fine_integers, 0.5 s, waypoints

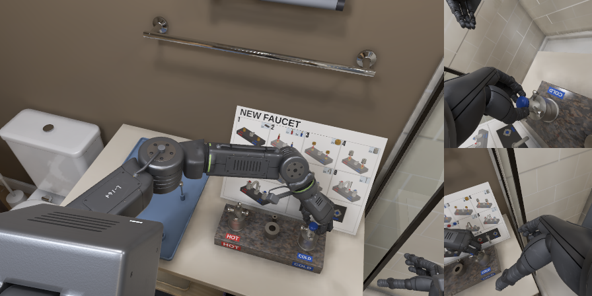R 487 -277 261, 16 74 -65, 92 -35 -18, 81, tips 13 -10 103, 18 89 104, 3 90 105, -11 90 102, -24 88 86. L 573 -97 134, 14 -2 -99, 14 99 0, 15, tips 12 -24 104, 20 -52 105, 5 -51 105, -8 -36 47, -18 -35 43. Base. Camera 69 -142 885, 58 38 -72, 56 -83 1
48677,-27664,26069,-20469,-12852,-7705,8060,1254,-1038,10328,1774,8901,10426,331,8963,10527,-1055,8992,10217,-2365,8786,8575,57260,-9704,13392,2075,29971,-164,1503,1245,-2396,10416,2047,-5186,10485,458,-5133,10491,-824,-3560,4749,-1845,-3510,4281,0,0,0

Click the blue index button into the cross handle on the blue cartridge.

48720,-27679,26062,-20476,-12856,-7698,8060,1252,-1034,10329,1776,8898,10428,330,8962,10528,-1055,8989,10218,-2365,8784,8576,57277,-9645,13770,2094,30179,-140,2077,1251,-2026,10436,2056,-5426,10510,459,-5392,10549,-824,-3460,4749,-1793,-3439,4336,-21,15,3
